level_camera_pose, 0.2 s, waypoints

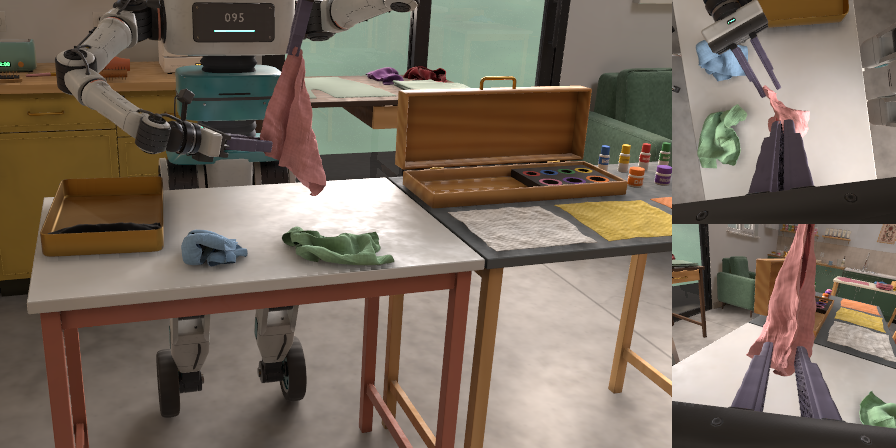R -150 431 1656, 78 20 59, 60 0 -80, 27. L -85 230 1705, -23 97 -6, -28 -1 96, 2. Base. Camera 618, 1 35 94, 100 -3 0
R462608664578520559560500420027 L479557676477597494472499596002 B500500500

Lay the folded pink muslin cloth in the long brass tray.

R462608664578520559560500420019 L479557676477597494471499596004
